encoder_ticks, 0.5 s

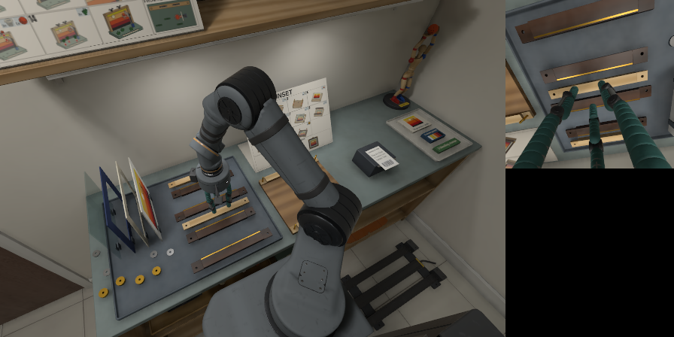R joints 48 -76 41 114 -9 29 -9, 473 45 77, 1 -1 -100, -52 86 -1, 49. Torso joints 757. Base. Head -26 50. Camera 9 136 826, 58 -28 -77, -43 -90 0
2592,1184,2513,3342,1950,2381,1942,49,757,0,0,2048,1757,2621

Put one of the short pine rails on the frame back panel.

2579,1172,2558,3332,1970,2338,1969,49,757,0,0,2048,1758,2621
